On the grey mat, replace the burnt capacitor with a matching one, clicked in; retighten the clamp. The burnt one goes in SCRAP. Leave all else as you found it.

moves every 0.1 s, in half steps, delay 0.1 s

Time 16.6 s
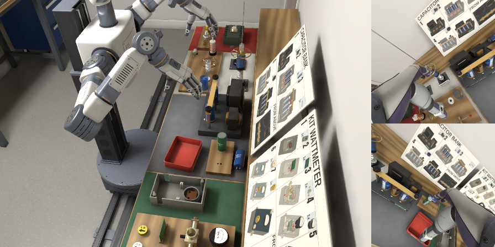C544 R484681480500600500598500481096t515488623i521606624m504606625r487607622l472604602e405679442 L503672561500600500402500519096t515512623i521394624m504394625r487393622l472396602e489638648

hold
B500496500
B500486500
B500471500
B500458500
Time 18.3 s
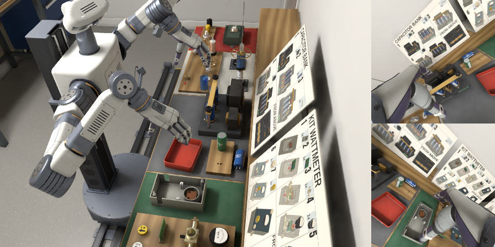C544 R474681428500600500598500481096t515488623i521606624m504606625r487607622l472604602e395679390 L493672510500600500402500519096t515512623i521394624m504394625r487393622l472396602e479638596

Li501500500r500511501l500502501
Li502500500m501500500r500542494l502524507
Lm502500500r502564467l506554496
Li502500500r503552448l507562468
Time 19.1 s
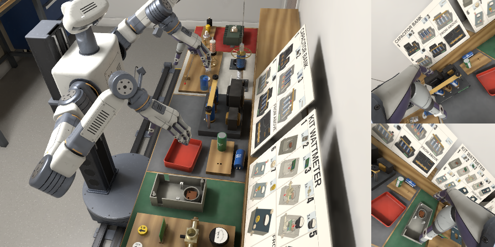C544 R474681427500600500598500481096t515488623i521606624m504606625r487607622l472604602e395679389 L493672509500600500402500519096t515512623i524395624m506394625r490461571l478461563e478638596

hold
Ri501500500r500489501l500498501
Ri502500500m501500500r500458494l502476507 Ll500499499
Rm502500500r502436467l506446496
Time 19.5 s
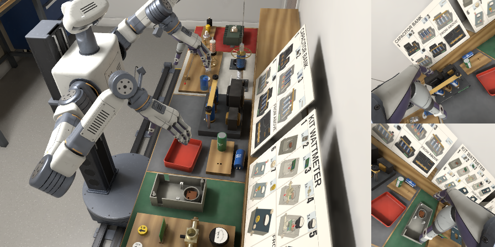C544 R474681427500600500598500481096t515488623i522605624m504606625r487600622l472603603e395679389 L493672509500600500402500519096t515512623i524395624m506394625r490460567l479462560e478638596

Ri502500500m502500500r503448447l507438468
Rr502475456l504461454
Rl502488463
Rl500501483
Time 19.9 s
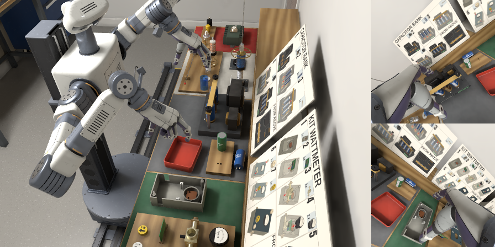C544 R474681427500600500598500481096t515488623i524605624m506606625r490539572l478538570e395679389 L493672509500600500402500519096t515512623i524395624m506394625r490460566l479461560e478638596

Rr500501495l501501494
Rr501500498l500500498
Rr500500498 L496502498498500504500
Rr500501499 L491506494496498508500
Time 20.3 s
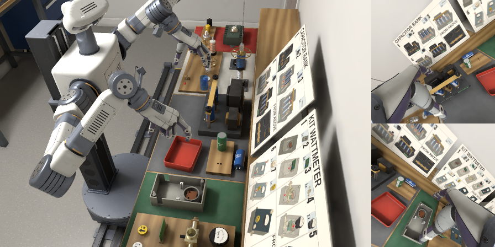C544 R474681427500600500598500481096t515488623i524605624m506606625r490539568l479539560e395679389 L493673509500600500402500519096t515512623i524395624m506394625r490460566l479461560e478638596

Rr500501498 L485512491489496512500e502504503
L480516487485494517500e502504506
L474518486482490524500e502506511
L467518483479488530500e504510509
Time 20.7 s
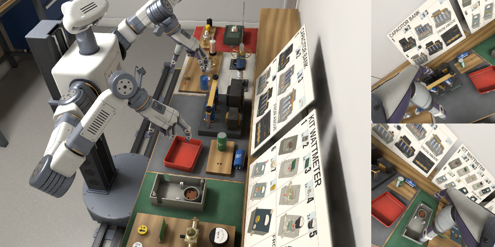C544 R474681427500600500598500481096t515488623i524605624m506606625r490540566l478539560e395679389 L489675507490599492402492516096t515512623i524395624m506394625r490460566l479461560e479639597

L458518480475484538500e506512513
L451516477472480545500e507514514
L446512476471476550500e508516516
L440508475471472558500e508518516
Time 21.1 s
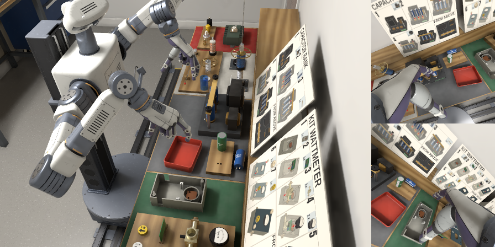C544 R474681427500600500598500481096t515488623i524605624m506606625r490540566l478539560e395679389 L479678502467590472406468508096t515512623i524395624m506394625r490460566l479461560e480641599

L436500472471468565500e508518519
L435490474472462574500e509522521
L436480475475458581500e510524522
L439470476479452588500e508526523
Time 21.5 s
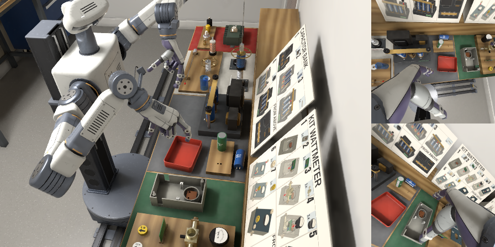C544 R474681427500600500598500481096t515488623i524605624m506606625r490540566l478539560e395679389 L465676495441560445430429498096t515512623i524395624m506394625r490460566l479461560e481645602

L444460477483448595500e508526523
L454452480490446605500e508530526
L465442483494446611500e508530526
L478436485500444620500e506532527
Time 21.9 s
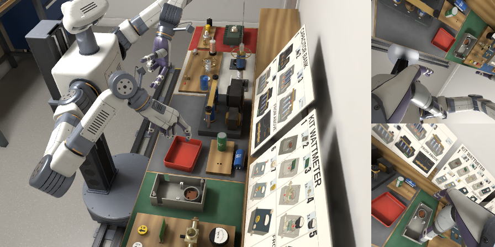C544 R474681427500600500598500481096t515488623i524605624m506606625r490540566l478539560e395679389 L455666489443512419492401491096t515512623i524395624m506394625r490460566l479461560e483649607

L496432486507444627500e506532527
L514428488510446635500e506534527
L531428489510450639500e506534527
L549428491510450642500
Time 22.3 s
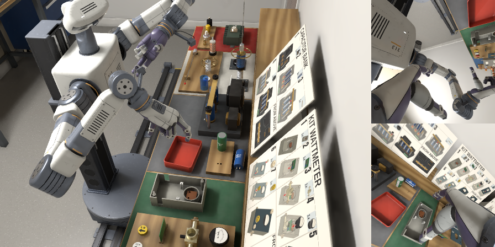C544 R474681427500600500598500481096t515488623i524605624m506606625r490540566l478539560e395679389 L456651486484481403574433501096t515512623i524395624m506394625r490460566l479461560e484655612

L565434493509452640500
L577444497505454631500
L585458502500454617500
L588472507500454605500
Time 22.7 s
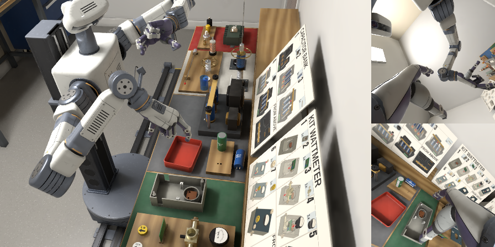C544 R474681427500600500598500481096t515488623i524605624m506606625r490540566l478539560e395679389 L471639485531495405594518530096t515512623i524395624m506394625r490460566l479461560e484660617

L587484512499454594500
L584498519501454585500
L577512526502454580500e500514507
L569526531505454576500e502514506
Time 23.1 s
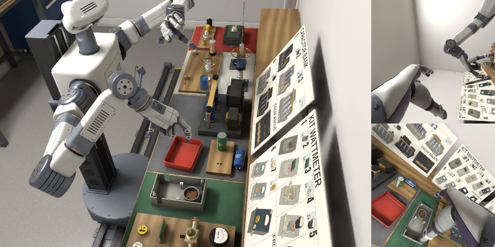C544 R474681427500600500598500481096t515488623i524605624m506606625r490540566l478539560e395679389 L489638488553524419551567554096t515512623i524395624m506394625r490460566l479461560e483662619

L560542537508456574500e502514503
L550550544510456570500e500508507
L539558548512458566500e499506506
L528562553513458563500e499506506
